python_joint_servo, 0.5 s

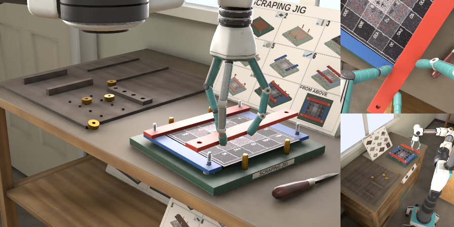R joints 80 104 -81 120 92 -86 122, 335 -581 111, 0 2 -100, -28 -96 -2, 56, tips 0 -17 202, 36 23 201, -37 22 200. Torso joints 371. Base. Camera -529 -984 508, 79 49 -36, 52 -85 0
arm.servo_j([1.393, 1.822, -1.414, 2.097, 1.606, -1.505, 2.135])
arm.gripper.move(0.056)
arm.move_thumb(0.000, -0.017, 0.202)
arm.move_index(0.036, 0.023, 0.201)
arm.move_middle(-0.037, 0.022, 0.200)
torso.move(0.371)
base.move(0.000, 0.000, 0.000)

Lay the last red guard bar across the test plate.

arm.servo_j([1.339, 1.652, -1.414, 1.991, 1.550, -1.463, 2.288])
arm.gripper.move(0.041)
arm.move_thumb(0.000, 0.001, 0.196)
arm.move_index(0.034, 0.010, 0.199)
arm.move_middle(-0.035, 0.009, 0.199)
